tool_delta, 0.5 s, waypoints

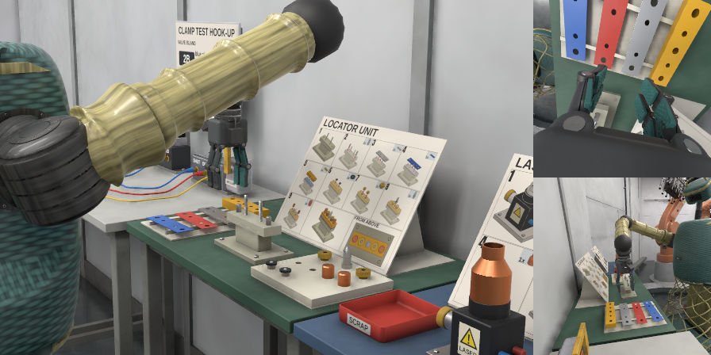R -91 395 1792, -1 100 -1, 85 1 52, 58. Camera 520, 0 21 98, 100 0 0

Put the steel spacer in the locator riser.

R579519543499501500500
